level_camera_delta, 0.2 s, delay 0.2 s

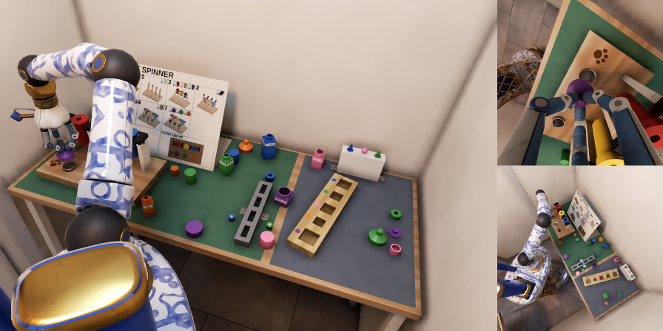R -529 709 871, 0 100 0, 33 0 94, 10, tips 0 -12 146, 12 7 146, -12 7 146. Base. Camera 838, 3 66 75, 100 -5 0

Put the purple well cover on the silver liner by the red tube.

R484522508501500502490t500512494i485492491m515492491 B500500500
